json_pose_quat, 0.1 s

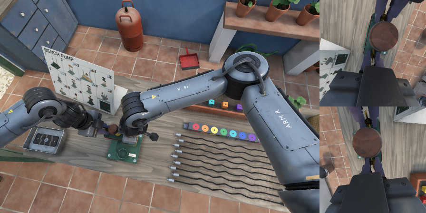R 366 93 221, 9 26 -96, 95 -32 0, 15. L 407 191 222, -9 -26 -96, -95 32 0, 15. Base. Camera 214 -12 881, 35 -8 -93, -21 -98 0
{"right": {"position": [0.366, 0.093, 0.221], "rotation": [0.080, -0.805, -0.577, -0.112], "gripper": 0.015}, "left": {"position": [0.407, 0.191, 0.222], "rotation": [0.114, 0.576, -0.806, 0.081], "gripper": 0.015}, "base": [0.000, 0.000, 0.000]}

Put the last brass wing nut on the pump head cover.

{"right": {"position": [0.366, 0.094, 0.219], "rotation": [0.079, -0.805, -0.577, -0.113], "gripper": 0.000}, "left": {"position": [0.407, 0.192, 0.221], "rotation": [0.113, 0.576, -0.805, 0.081], "gripper": 0.000}}
